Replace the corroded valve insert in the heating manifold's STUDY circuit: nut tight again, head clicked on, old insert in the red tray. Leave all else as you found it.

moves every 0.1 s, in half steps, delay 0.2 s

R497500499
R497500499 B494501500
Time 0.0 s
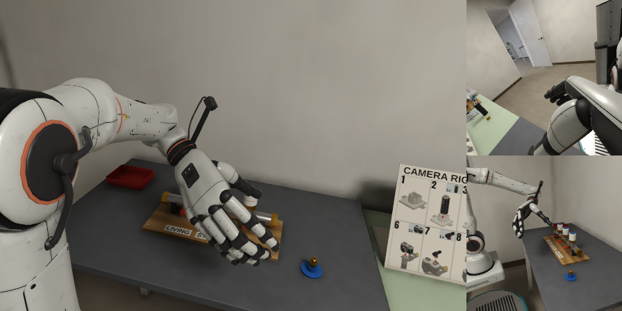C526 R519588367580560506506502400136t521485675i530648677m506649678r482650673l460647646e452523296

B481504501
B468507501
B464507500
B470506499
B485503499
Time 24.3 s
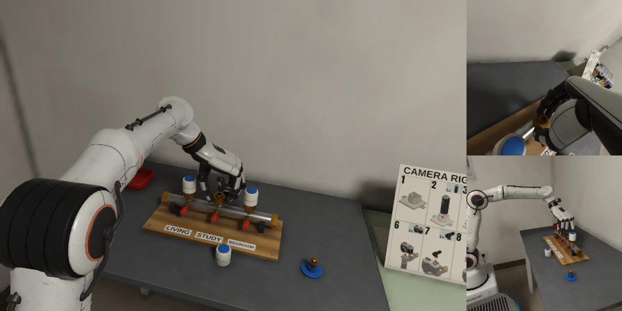C526 R497621431500600499597500526028t521540676i534590678m508589677r486557591l470556582e453553310

R500500496502428499500t504541484i496477492m500482492r500501496l500501497
R500500496502432499500r500501496l500501497
R502500495503438501500r500501496l500501497
R502500495503444501500t504539485r500501496l500501497
R502500495503446501500t504536486i497478492m499483492
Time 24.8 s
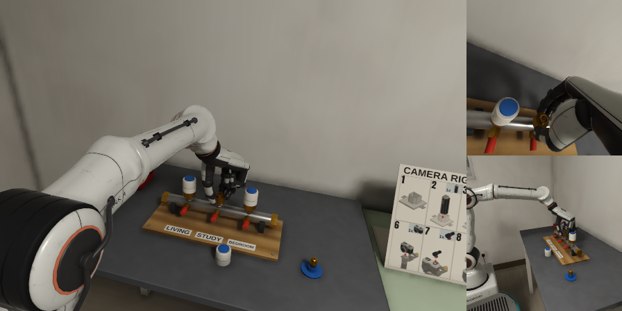C526 R497621431501600498557501582027t522541676i534589678m509589677r486558584l470558576e454550298

R503500497501446502500t503535487i497479492m499484493r499502498l500501498
R503502497501446502500t503534488i497479493l500501499
R502502495500444500500m500485494r499502499
R502502495500442500500i497480493
R502502495499438503500t503533489
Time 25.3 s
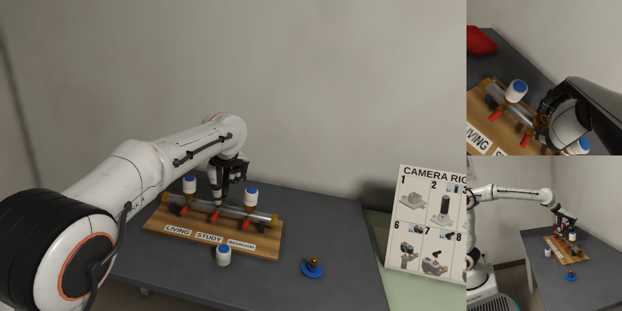C526 R497621431501600499507501600027t522541676i534589678m508589677r486560580l469559572e457551299

R502502495499432503500
R502504495498426501500
R502504495498424501500t503531489i496481493
R502504495496422501500
R502504495496426501500
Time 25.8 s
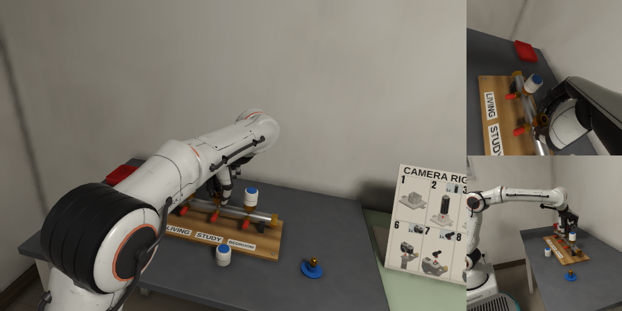C526 R497620431502600501447500585027t521541676i535589678m509589677r486560580l469560572e467556311

R502504495496432501500m499486494
R502504495496448501500t501515496i498491497m499493497
R502506495496468501500t500499500i500499500m501500500
R500504496496500500500i500501500m501501500
R500504496496532500500t500498500i500501500m501501500
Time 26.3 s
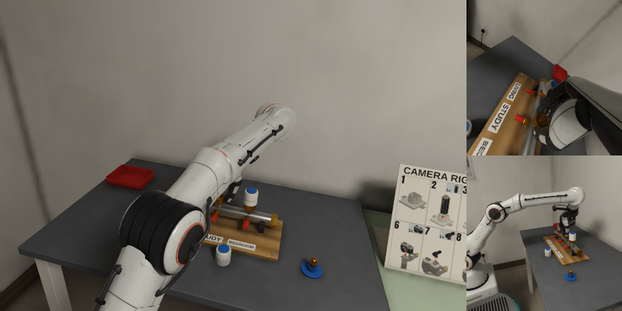C526 R497620431500600502407499536027t522541676i534590678m509590677r486560580l469560572e478571330

R502504495498556501500t500498500i500501500m500501500
R502502495500568500500t500497500i500503500m500502500
R500500496502576499500
R500500496504578499500t500499500m499501499
R500498496506580498500
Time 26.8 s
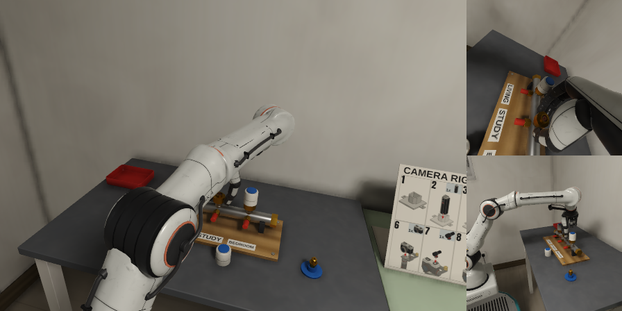C526 R497621431500600498423501564034t521538676i535593678m510594678r486560580l469560572e474563322

R499496496506574498500r501500500l499500500
R499496496506568498500m500499500
R499498498504562499500m501500500r501499502l500499502
R499498498504560499500i499500500m500500501r500496505l502496504
R499498498503556497500r499498508l501498504
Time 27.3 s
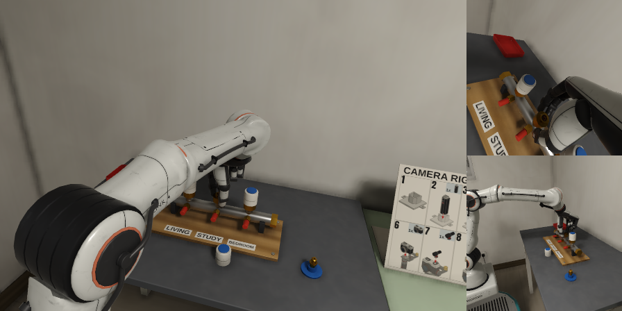C526 R497621430499600499483501599037t521537676i535595678m509595677r486560580l468559572e461552304

R499498496501554497500r499499506l501498507
R497500499501554497500m500501500r500500504l501499506
R497500499501554497500t500500501r500500503l501500503
R499500498499556498500r500500503l501500502
R499500498499562498500r500500503l501500503
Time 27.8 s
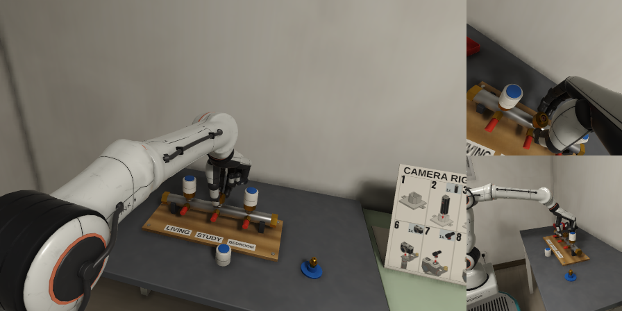C526 R497621430499600499532501595037t521537676i534595678m509595678r486558587l469556579e455550297

R499500498499566498500r500500503
R500500500499576498500r500500503
R500500500499584498500t500503500i500497500m500498500l500500501
R500502500499564498500t500506500i500494500m500495500l500500501
R499502498497534499500t500502500i500494500m500495500
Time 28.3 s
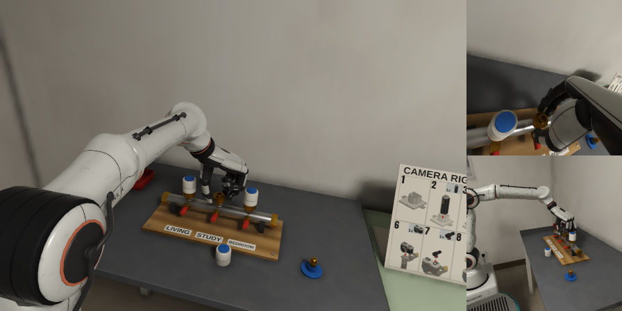C526 R497620430499600500584501554037t521537677i534595678m509596678r486558592l470556584e453551303

R501502497497492499500i500494500m500495500
R501502497497452499500t501506498i499496499m500498499
R500500496499432498500t502524493i498489496m500491496r500500498l500500498
R500500496500426500500t503539486i497482493m499484493r500500496l501500496
R500500496500428500500t504546482i497477492m499480491r500500496l501501496
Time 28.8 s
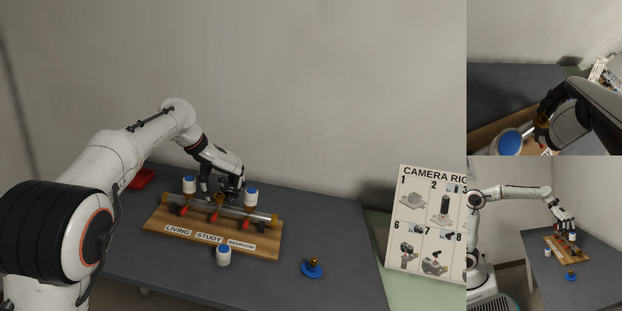C526 R497621431500600499591501541031t522538677i534590679m509591678r486558593l470556585e453552307

R502498495502432499500r500500496l501501496
R503498497504438500500i496477492r500500496l501501496
R503498497503444501500t505543483r500500496
R503498497503446501500t505539485i496480493m499483492r500501496l500501497
R505500496503446501500t504536487i496481493m499484493r499501496l500501497
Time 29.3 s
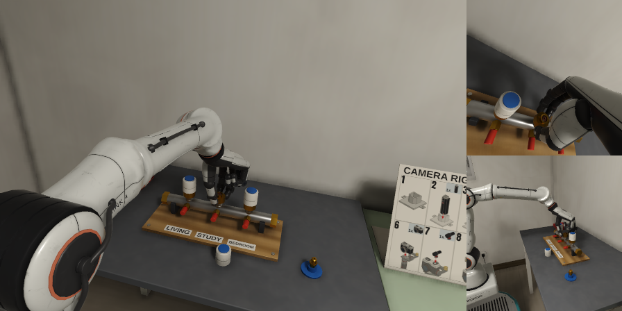C526 R497621431501600499546501589026t520542676i535589678m509590677r486558588l470557579e454550297

R505500496501446502500t504534488i496482494m499485494r499501496l500501497
R503500497501444502500t504532489i496483494m500486494r499501496l500501497
R503500497501440502500
R503500497500436500500r500502498l500501498
R503500497498432501500i497482494
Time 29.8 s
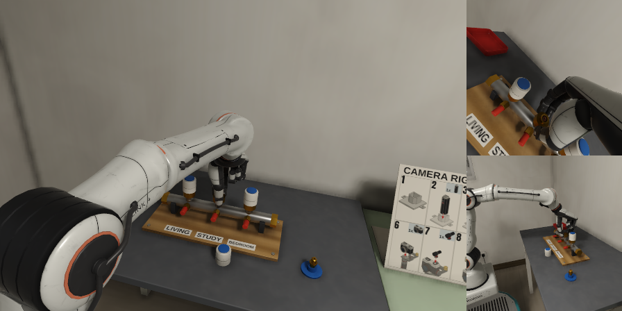C526 R497621431501600500495501600027t521542676i534590678m508590677r486558582l469558574e459551301

R503502497499430503500t503534489i497481494m500485494r500502499
R503502497499426503500
R503502497498422501500
R503502497496426501500
R501504497496432501500t503529490i497483495m499486495
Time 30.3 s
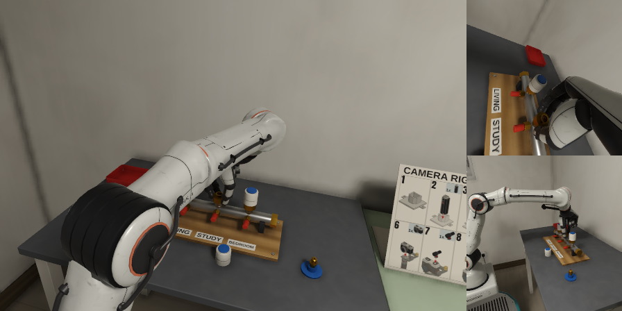C526 R497620431501600501435500576027t521542677i534590678m509591677r486561580l469559572e470558315

R500504496496450501500t501513497i499492498m500494498
R500504496496472501500t500499500i499500500m501500500
R500504496496504501500i500501500m500501500
R500504496498536501500t500498500i500502500m500501500
R500502496500556500500t500498500i500502500m500502500
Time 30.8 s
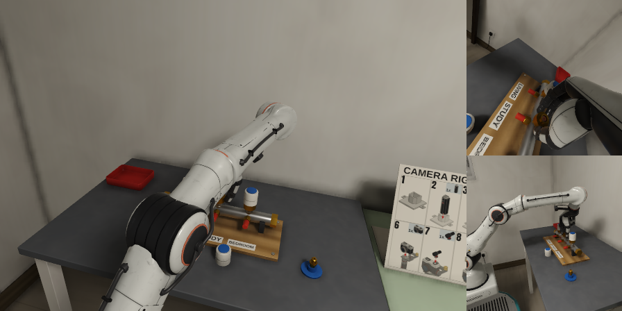C526 R497620431500600501405500532029t521541677i535591678m509592678r486561580l469559572e479573332

R500500496500568500500t500496500i500503500m500503500
R500498496502576499500i500503499m500503499
R500498496504580499500m500503499
R499498496506580498500m500501500r500499502l500499502
R499498498506572498500i499500500m500499500r500499505l501498505
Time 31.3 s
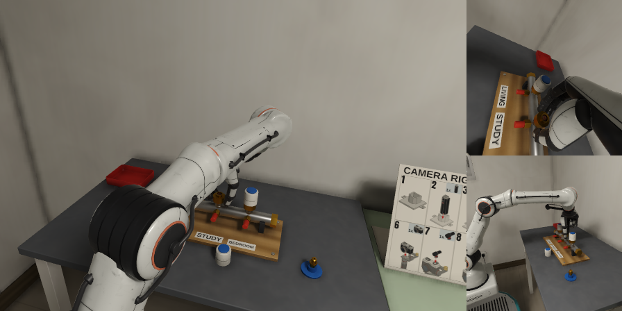C526 R497621431500600498434501575037t521537677i534596678m509596678r486561580l469559572e471560318

R499498498504566499500t501500500r500498505l500498504
R499498496504562499500t501501500r500498510l501498508
R497498497503560497500i500499500r500498507
R497496499503556497500t500501500r500499506l501500504
R499498498503554497500r500500503l501500502
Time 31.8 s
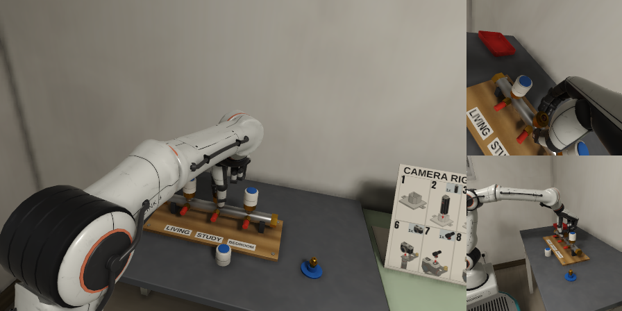C526 R497621430499600499496501600038t521536677i534596678m509596678r486558586l469557578e459552302

R499498498501554497500r500500503l501500502
R497500499502552499500
R499500498502556499500l500499502
R499500498499560498500
R499500498499568498500
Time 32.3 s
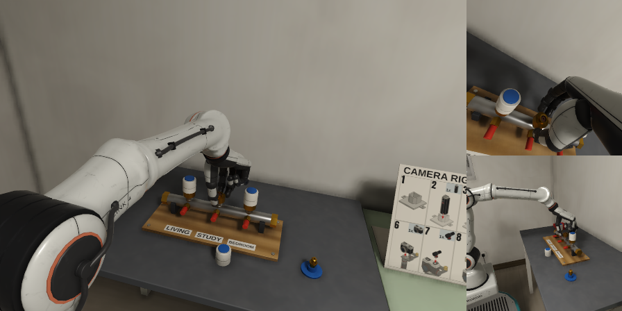C526 R497621431499600500547501588037t521537677i534596678m509596678r486557594l470556584e454550297

R500500500499578498500
R500500500497584499500t500503500i500499500m500498500
R500502500497564499500t500505500i500496500m500496500
R499502498499532498500t500501500m500496500
R501500497499512498500i500496500m500496500
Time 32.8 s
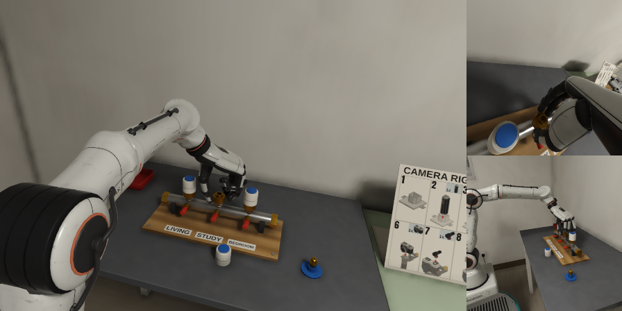C526 R497620430499600501593501538037t521537677i534595678m509595678r486557594l470555585e453552307

Ri500496500m500499500
Ri500496500m500501500
Rt501508498i499498499m500498499
R499502498498496501500t502524493i498492497m499490496r500500496l501501497
R499502498498474501500t503526493i498490497m499489496l501501496
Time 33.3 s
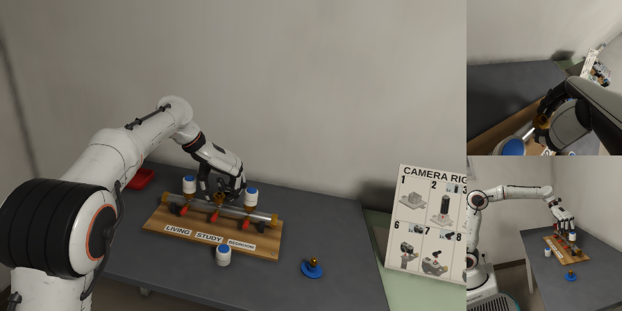C526 R497620431500600500597500523033t521537677i534590678m509592678r486557594l470555585e453554311

R501500497500446500500r500500496
R502500495502430499500t503527492i499487496m500488496r500500496l501501496
R502500495502426499500t503531490i498485495m500487495r500500496
R500500496502430499500t503536488i497483494m500485494r500500496l501501497
R500500496503436501500t504540486i497481494m499483493r500501496l500501497
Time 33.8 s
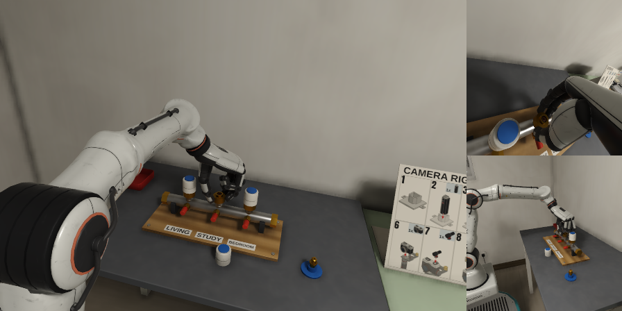C526 R497620431500600499583501556028t521541676i534590678m508590677r486557589l470556580e453551303

R503500497503440501500t505543483i497479493m499481492r500501496l500501497
R503500497503444501500r499501496l500501497
R503500497503446501500t505542483r499501496l500501497
R503502497501446502500t505541484i496480493m500482492
R503502497501446502500t505538485i496481493m500483492r500502498l500501498
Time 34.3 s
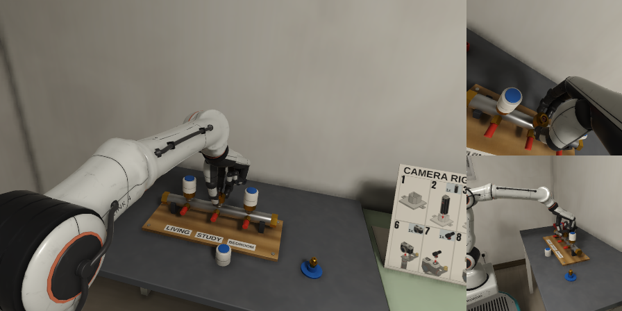C526 R497620431501600499536501593026t521542676i535590678m508589677r486558583l470558575e455550297

R503502497501444502500t504537486m500484493
R503502497500440500500t504535487i496482494r500502499
R501502497498438501500t504534488r499502499
R501504497499432503500m499485494
R503504497499428503500i497482494
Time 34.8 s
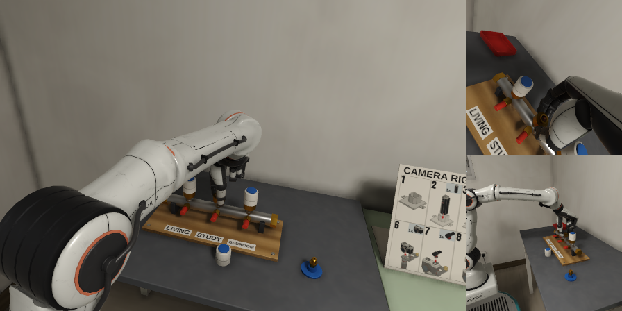C526 R497620431501600500482500598027t521542676i534590678m509590677r486560580l469559572e460552303

R503504497498424501500
R501504497496422501500
R500504496496426501500
R500504496496434501500t502530490i497484495m500487495
R500506496496454501500t501513497i499493498m500494498
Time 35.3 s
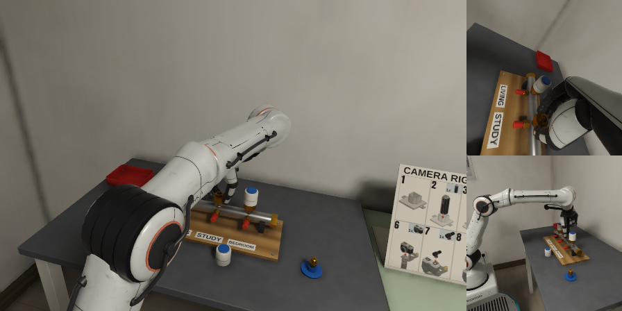C526 R497620431501600501423500563027t522542676i534591678m508590677r485561580l469559572e473562320

R500506496496474501500t500499500i500501500m500500499
R500506496496506500500t500499500m500501500
R500504496496538500500t500498500i500501500m500501500
R500502494498560501500t500498500i500501500m500502500
R500502496503570501500t500497500i500503500m500502500
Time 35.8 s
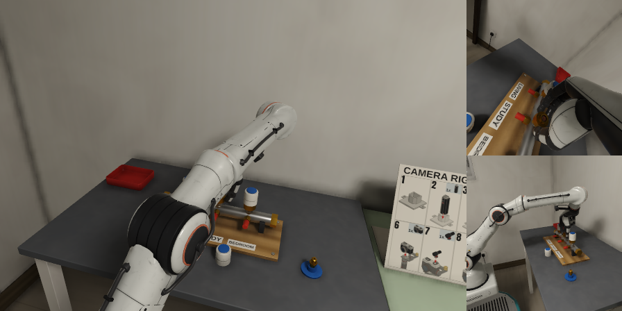C526 R497620431500600501406500535031t521540676i534593678m508591677r485561580l469559572e479572332

R500500496504576500500m500502500
R500498496504580499500m500501500
R499496496504578499500t500498500i499500500r501499502l500499502
R497498497504572499500t500499500i500499500l499499502
R499498496504568499500r501499502
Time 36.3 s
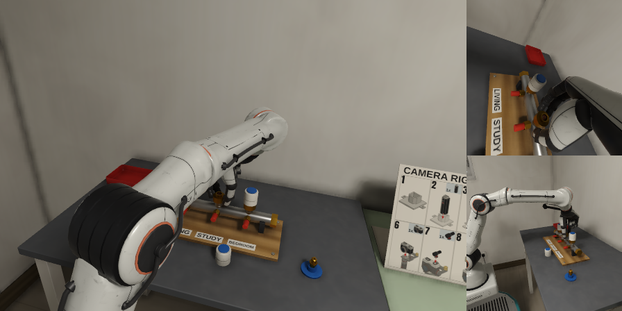C526 R497621431500600498447501585037t521537676i534596678m508595678r485561580l469559572e468557313

R499498496504562499500m501500500r500499503l500499502
R497498499503560497500t500501500r499498509l502497505
R497500499503556497500l502497505
R497498497503554497500m500501500l501499503
R499498496501554497500r500500503l501500502
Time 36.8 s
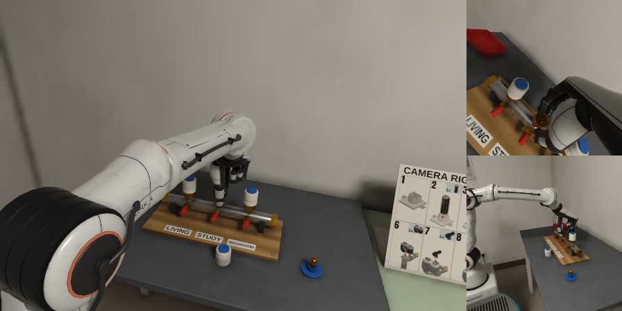C526 R497620431499600499509501600037t521536676i534595678m508595677r486559585l468557576e458551300

R499500498502554499500r500500503l501500502
R499502498500556500500l501500502
R499500498499560498500r500499502l500500502
R499500498499568498500l500500503
R500502500499578498500
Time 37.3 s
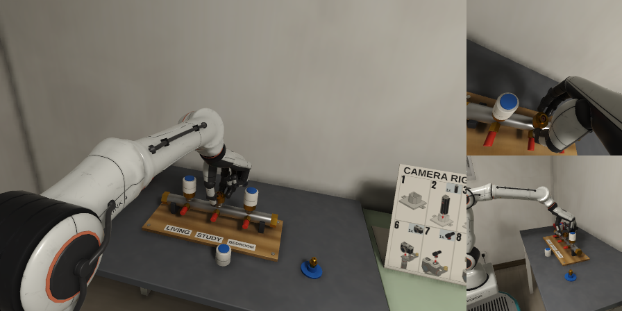C526 R497620430499600500558501582037t521537676i534595678m508596678r486558592l470555581e454550297

R500502500499584498500t500502500i499497500m501498500l501500502
R499502498497560499500t500504500i499495500m501496500
R499502498497526499500t501500500i500495500
R499502498497482499500t501499500i500495500m500496500
R501502497497448499500i500499500m500496500
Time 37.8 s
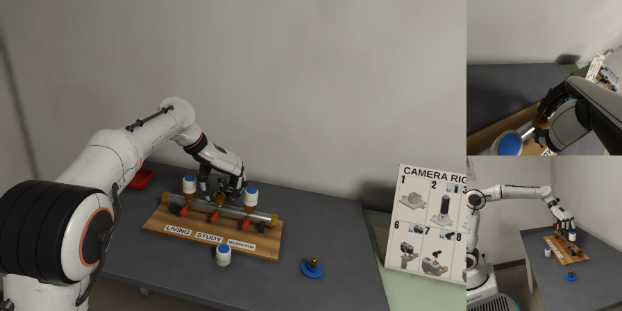C526 R497620431499600501596500528034t521538677i533593678m509594678r486557594l470555584e453553309

R501500497499430498500t501509498i499496499m499497499
R499500496500426500500t502526493i498488496m499491496r500501496l500501497
R500500496503428501500t504541486i497480493m499484492r500500496l501500496
R500498496503434501500t504543483i497477491m499481491r500500496l501501496
R502498495503440501500i497477492m499481492r500500496l501501496
